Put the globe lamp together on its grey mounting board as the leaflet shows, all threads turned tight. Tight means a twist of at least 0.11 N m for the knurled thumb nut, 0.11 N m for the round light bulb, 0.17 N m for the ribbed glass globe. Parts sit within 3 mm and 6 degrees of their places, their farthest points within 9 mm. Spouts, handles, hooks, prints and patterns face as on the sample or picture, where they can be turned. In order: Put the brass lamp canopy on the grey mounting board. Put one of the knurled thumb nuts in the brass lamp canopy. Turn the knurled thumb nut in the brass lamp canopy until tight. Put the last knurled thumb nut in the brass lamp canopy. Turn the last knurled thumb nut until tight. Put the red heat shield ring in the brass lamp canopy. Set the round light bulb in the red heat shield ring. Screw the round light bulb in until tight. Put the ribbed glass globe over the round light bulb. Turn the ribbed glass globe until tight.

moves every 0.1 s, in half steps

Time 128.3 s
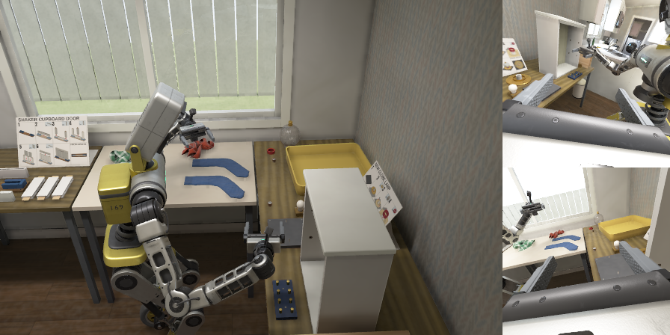C533 R506741533504507600600496496110e438764466 L438721646544507410410501456110e359758675

hold
R494504494496502502500
R485508483492506506500
R473514465484512511500
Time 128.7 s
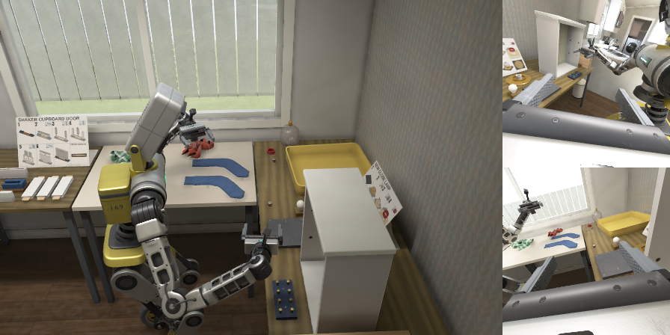C533 R504742530507511599600499493110e436763464 L438721646544507410410501456110e359758675

R460522451479518515500
R454524446475520517500
R452524444475520517500
R454524444477522517500
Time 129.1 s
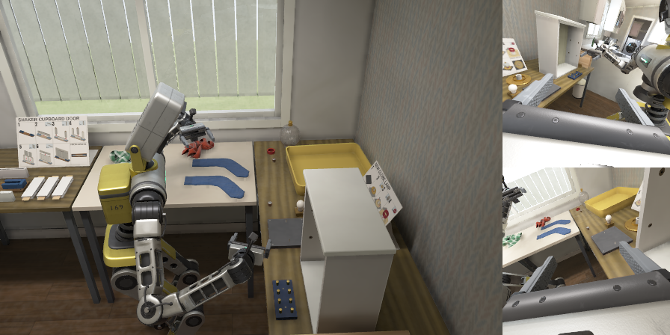C533 R494747518520531593597508477110e420757454 L438721646544507410410501456110e359758675

R452526444477522517500
R452526442477524517500
R452526440477524515500
R452526440477526515500
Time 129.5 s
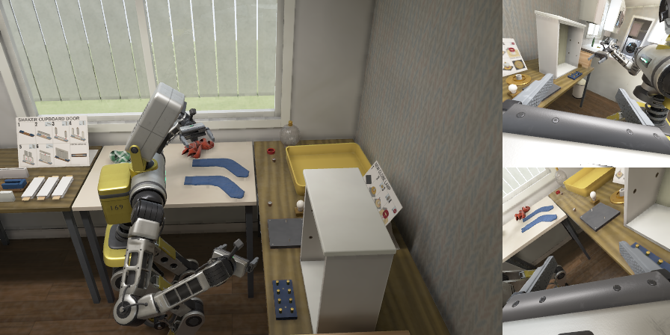C533 R484752506531549582590513458110e404755451 L438721646544507410410501456110e359758675

R452526440477526515500
R452526440479526515500
R452524440478528513500
R452524438480530513500
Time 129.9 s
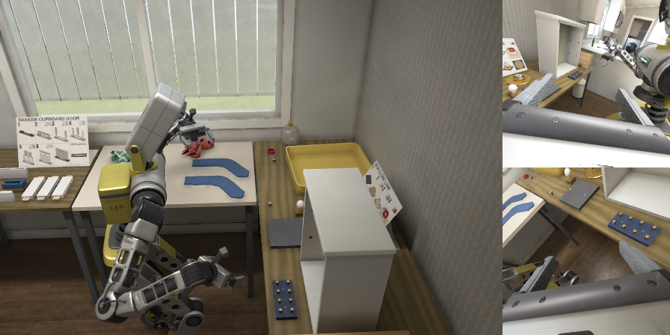C533 R474757493541564564577513438110e389756455 L438721646544507410410501456110e359758675

R452524438480530513500
R452524438480528511500
R452524438480528509500
R452522438480530509500
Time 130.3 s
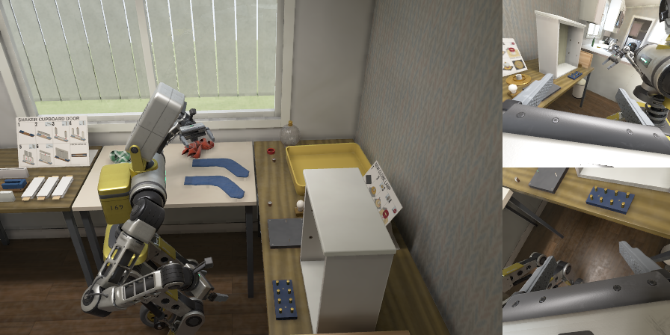C533 R463762479548576544561508421110e376756461 L438721646544507410410501456110e359758675

R452522440480532509500
R456518448482528507500
R466514459486520505500e471508533
R481508475492512502500e491512522
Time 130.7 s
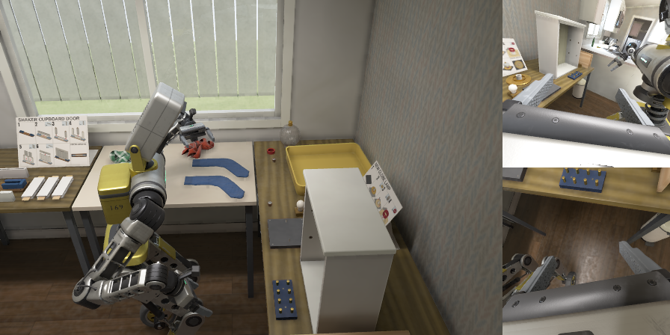C533 R455766469552582526545500411110e366756469 L438721646544507410410501456110e359758675

R494504490e500510510
hold
hold
hold
B504500500
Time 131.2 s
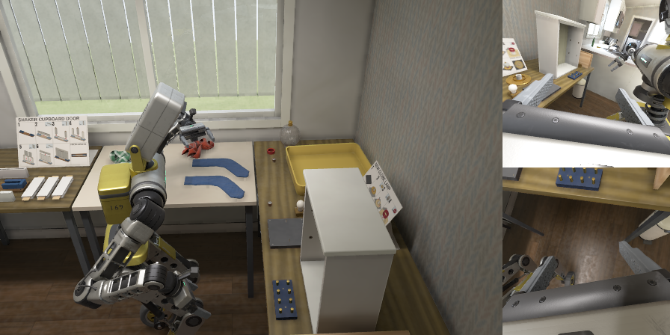C533 R455766468552582525544500410110e366758471 L438721646544507410410501456110e359758675

B513500501
B525500503
B538500505
B549500506
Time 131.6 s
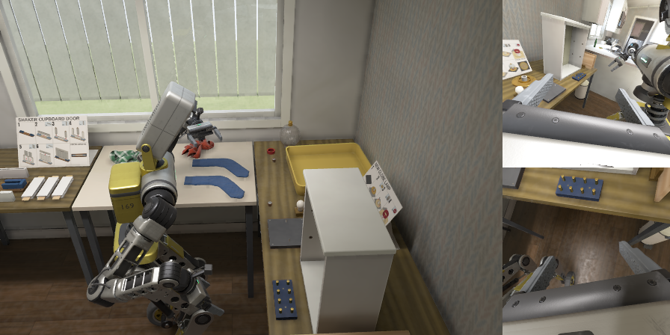C533 R467766471552582526545500411110e376758472 L449721648545507411411501455110e367759676

B557500506
B562501507
B564501508
R500500500 B564501508
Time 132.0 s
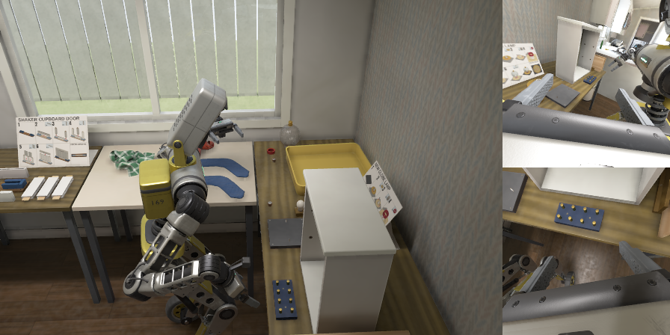C533 R496766479551582527547500412110e404758477 L474721656547507412412501453110e390759681

B561500507
B555500506
B547500505
B537500504
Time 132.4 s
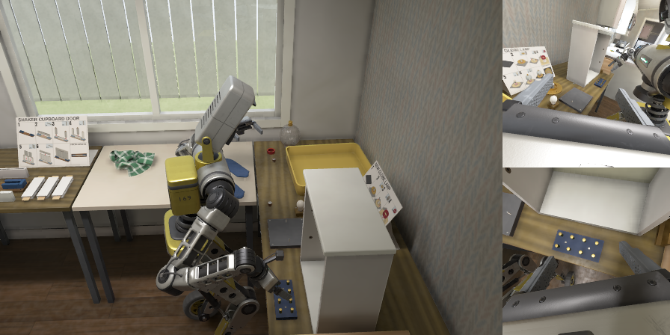C533 R520766485550582528548500413110e429758483 L495721662548507413412501452110e412758686

B525500503
B511500501
hold
hold
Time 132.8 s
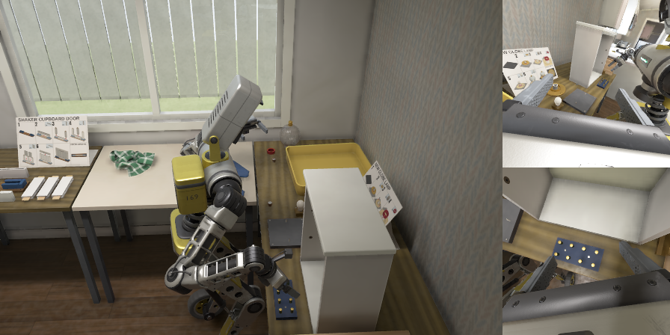C533 R524766486550582528549500413110e436757484 L499721663549507413413501451110e418758688

hold
hold
hold
L510512494500498504460
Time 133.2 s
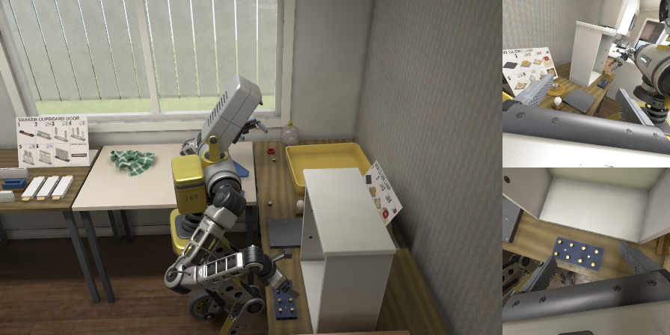C533 R524766486550582528549500413110e436758484 L499721663549507413413501451110e417758688

L522528487498494508460
L539548475499490516460
L553562466499486522478
L562570458499482526500
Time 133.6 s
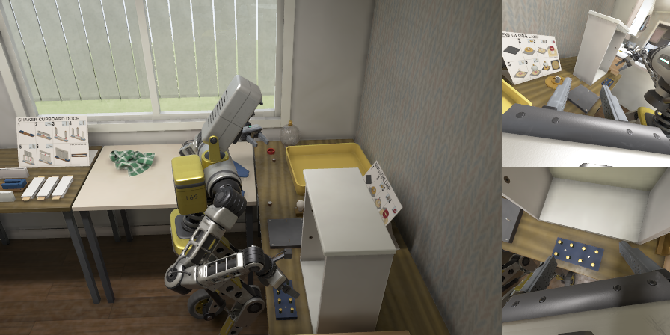C533 R524766486550582528549500413110e436758484 L508732657554513417418489444051e416758687

L568574451501480526500
L572572447501480528500
L570568445503478528500e524452547
L566560446505478528500e536438561
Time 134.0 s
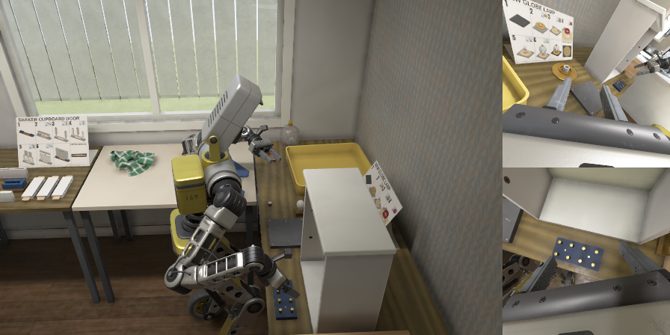C533 R524766486550582528549500413110e436758484 L523747645562526426431474433051e419753693

L560554448505480524500e556432564
L554548454507480522500e570448551
L548540458507480520500e573490525
L546534458507482518500e574544495
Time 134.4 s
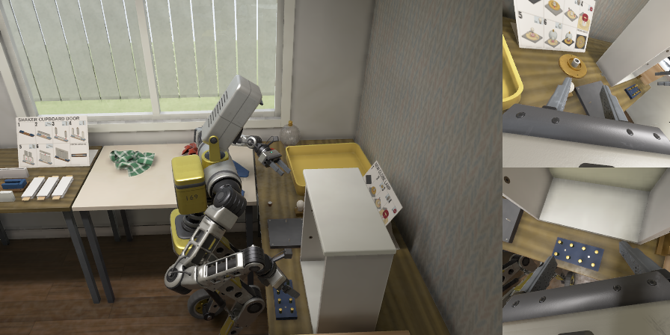C533 R524766486550582528549500413110e436758484 L535757635567539436445468423051e432744703

L552538454507480520500e587584467
L562544448511476524500e608604442
L568546441513472524500e621598423
L570544439515472523500e623572419
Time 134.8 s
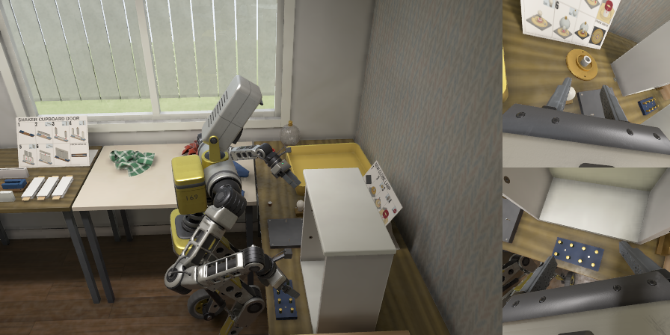C533 R524766486550582528549500413110e436758484 L548767623569554452465466413051e454764692

L566540442517472521500e619548418
L564538444517470519500e611534412
L562540446517470519500
L562538446519472517500
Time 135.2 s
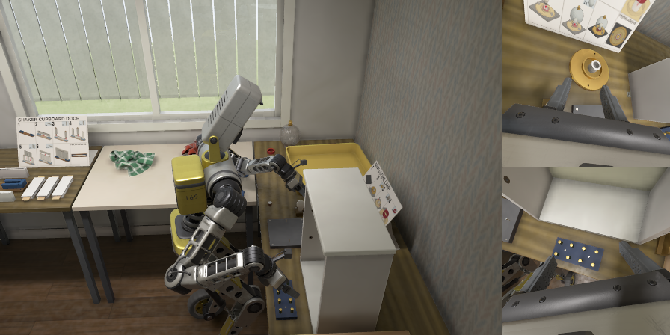C533 R524766486550582528549500413110e436758484 L562775611567569474489474404051e478772673

L560536446521472515500e591490415
L558536448521472515500e596460436
L558536452521470513500e600436450
L556536456522470511500e592432441
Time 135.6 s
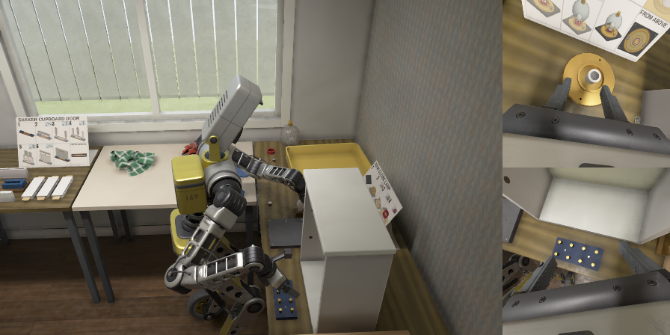C533 R524766486550582528549500413110e436757484 L575783600562578500513490401051e499765658

L549530462520476509500e570444435
L535520471514482505500e548456446
L519514483508488504500e527470467
L508506494
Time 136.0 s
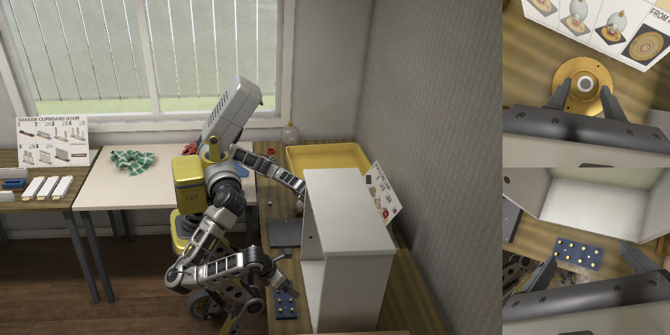C533 R524766486550582528549500413110e436758484 L582787595558580515525500403051e511755647

hold
hold
hold
hold
L506514500e504494504
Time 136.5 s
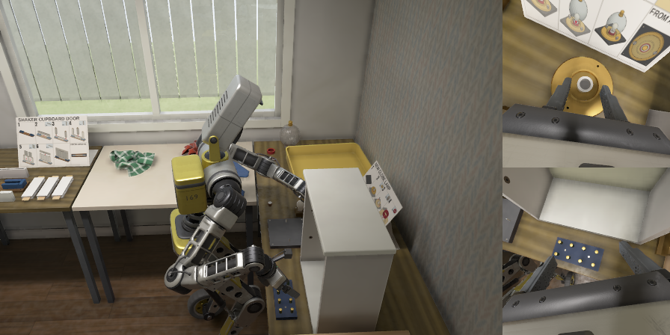C533 R524766486550582528549500413110e436758484 L582787595558580515525500403051e511754646

L512528502e508486506
L516538505e508484506
L516540505e508486502
L512534504e506490500
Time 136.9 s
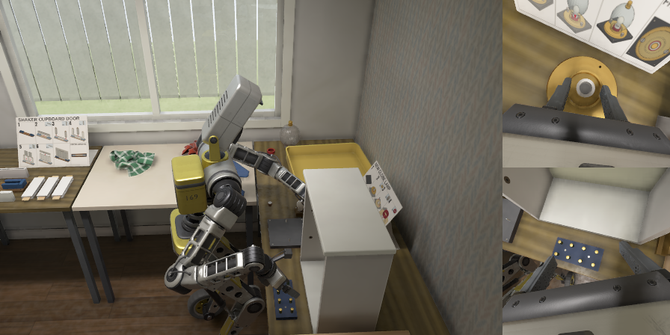C533 R524766486550582528549500413110e436757484 L585795596558580515525500403051e512751647

L508520500e504492500
L504508500
L502504500
hold
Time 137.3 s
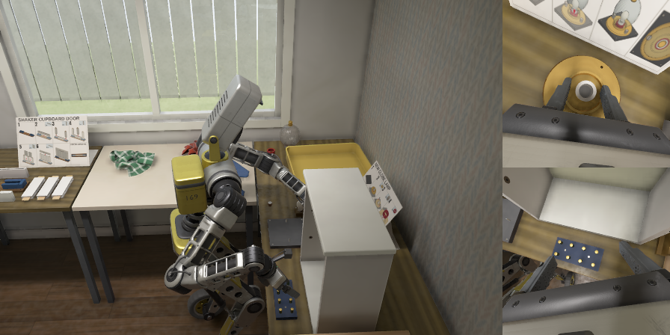C533 R524766486550582528549500413110e436757484 L586797596558580515525500403051e513750647

L500500500500502500478
hold
L500500500500500500500
hold
L500500500500500500496
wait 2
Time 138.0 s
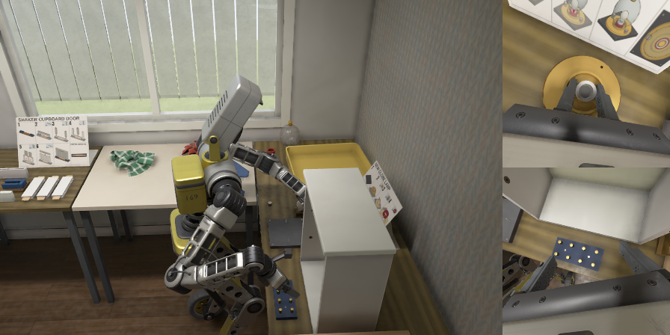C533 R524766486550582528549500413110e436757484 L586797596558580514524500403032e513750647

L498486500e508484506
L496470500500502500500e515470513
L490462496500514504500e517458527
L478464493502528508500e513456538
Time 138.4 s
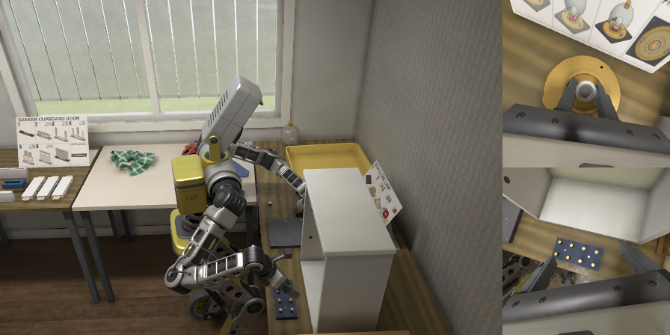C533 R524766486550582528549500413110e436758484 L585793595558581512520500402032e515745650

L468468493502534510500e504468542
L460474491500534510500e496480542
L456480490500536508500
L452482490500536506500
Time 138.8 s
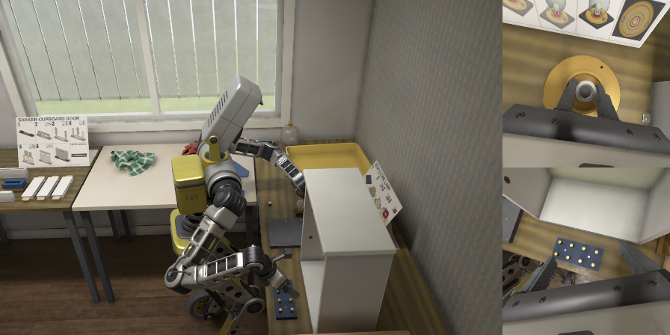C533 R524766486550582528549500413110e436757484 L577787594554584498494502400032e515740659

L448482490500536506500
L446482490500536504500
L444484490498536502500
L442488490498536502500
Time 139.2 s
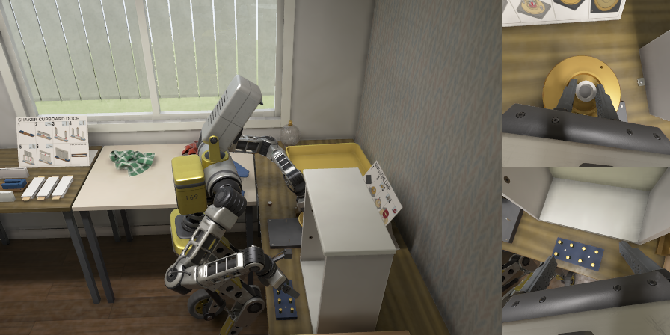C533 R524766486550582528549500413110e436757484 L565784591549586484467501405032e512738668

L440488490498536502500
L440490488498536502500
L442492490498536500500
L442496490496536498500
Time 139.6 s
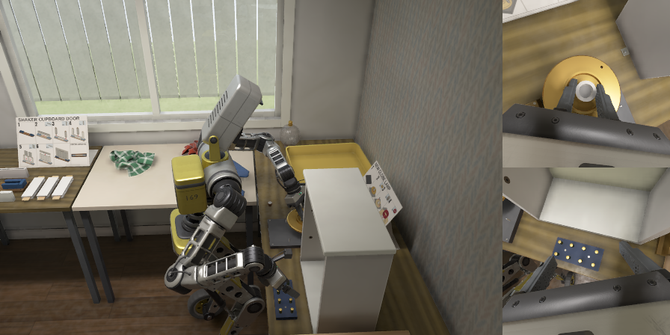C533 R524766486550582528549500413110e436758484 L552782589542586470443499418032e509738675

L444498490496536498500
L448500492496536496500
L454500492494536494500
L458504492494534494500
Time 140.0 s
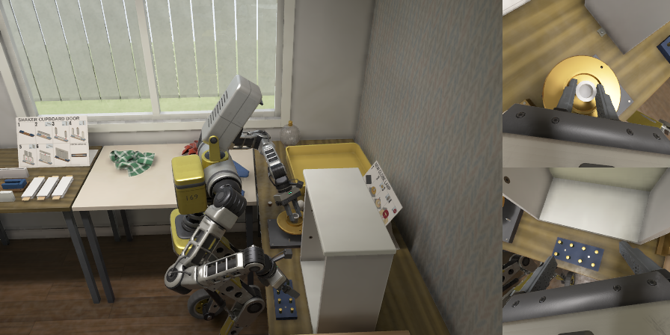C533 R524766486550582528549500413110e436758484 L541782587535583457423499436032e504738681

L464508493494534494500
L472512495494532494500
L482518497496520496500
L492522498498508498500
